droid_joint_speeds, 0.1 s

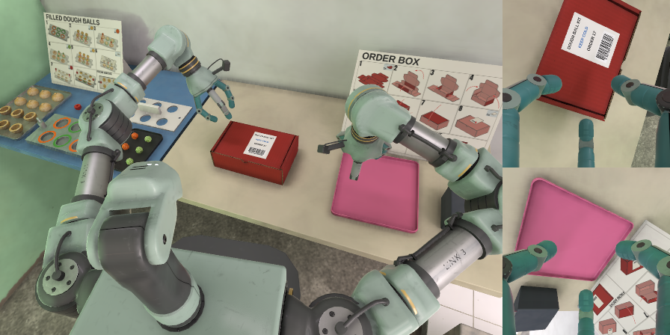R joints 95 52 -69 119 133 -134 124, 485 -268 980, 34 -7 -94, 92 -18 34, 69, tips 0 -43 147, 37 21 147, -37 21 146. L joints 98 23 -79 48 154 -117 111, 624 123 985, -9 -49 -87, -73 -56 40, 59, tips 0 38 147, 33 -19 147, -33 -19 147. Torso joints 248. Base. Camera -82 -161 1593, 62 19 -76, 20 -98 -8

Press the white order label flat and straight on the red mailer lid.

done
